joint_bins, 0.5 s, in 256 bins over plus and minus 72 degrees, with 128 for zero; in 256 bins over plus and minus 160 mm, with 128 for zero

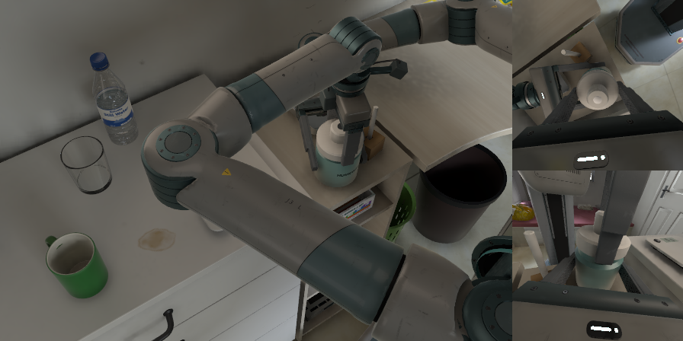R joints 71 32 -88 83 -35 86 -100, 469 -48 801, -74 57 -34, 61 79 0, 93. L joints 92 14 -87 115 90 -88 156, 475 -51 862, 4 -9 -99, -81 58 -9, 92. Torso joints 572. Base. Camera 119 554 1661, 43 -43 -79, -73 -68 -2

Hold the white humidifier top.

128 128 128 128 128 128 128 166 134 123 130 120 140 120 125 164 128 128 128 128
